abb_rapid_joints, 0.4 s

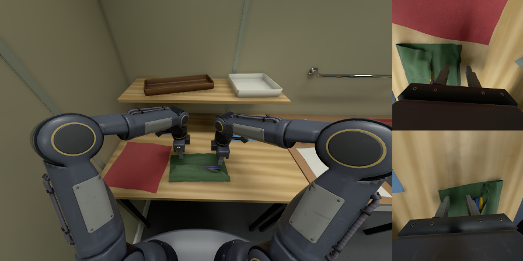R joints -13 25 11 100 -25 65 -55, 433 -111 25, 0 0 -100, -100 0 0, 39. L joints -17 33 10 90 -26 69 -52, 466 72 29, 0 0 -100, 100 0 0, 40. Torso joints 310. Base. Head 0 42. Camera 56 0 550, 74 0 -67, 0 -100 0
T_ROB_R: MoveAbsJ [-12.6,25.2,10.9,100.3,-25.3,65.3,-54.5], vmax, fine, tool0;
T_ROB_R: g_MoveTo 39.1;
T_ROB_L: MoveAbsJ [-16.8,32.7,10.4,90.4,-25.6,68.7,-52.3], vmax, fine, tool0;
T_ROB_L: g_MoveTo 40.4;
Set_torso [309.9];
Set_base [0.0,0.0,0.0];
Set_head [-0.1,42.1];

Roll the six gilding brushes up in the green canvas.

T_ROB_R: MoveAbsJ [-12.7,25.8,10.7,100.5,-25.8,64.3,-54.1], vmax, fine, tool0;
T_ROB_R: g_MoveTo 40.2;
T_ROB_L: MoveAbsJ [-16.8,32.6,10.5,90.4,-25.5,68.8,-52.3], vmax, fine, tool0;
Set_base [0.2,0.3,0.0];
Set_head [-0.1,42.2];
